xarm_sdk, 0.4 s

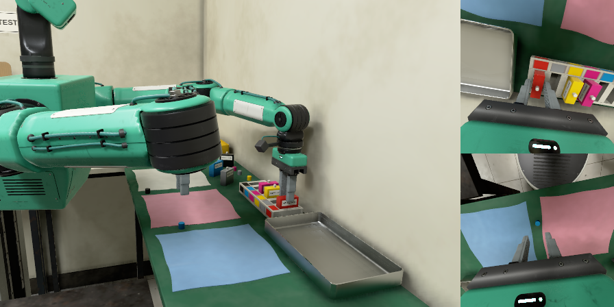R 401 -100 111, 0 0 -100, -23 97 0, 34. L 679 -50 66, -1 -2 -100, -23 97 -2, 28. Base. Camera 409 -997 428, 12 96 -25, 99 -11 2
right.set_servo_cartesian([400.6, -99.8, 110.7, 180.0, 0.0, -166.9])
right.set_gripper_position(264)
left.set_servo_cartesian([679.1, -50.2, 66.1, -179.1, -0.5, -166.7])
left.set_gripper_position(218)
base.move(0.0, 0.0, 0.0)

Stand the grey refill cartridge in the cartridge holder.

right.set_servo_cartesian([400.4, -99.8, 110.8, 179.9, 0.0, -166.8])
left.set_servo_cartesian([672.5, -37.8, 106.2, -179.1, -0.5, -165.3])
left.set_gripper_position(241)
base.move(0.1, 0.0, 0.0)
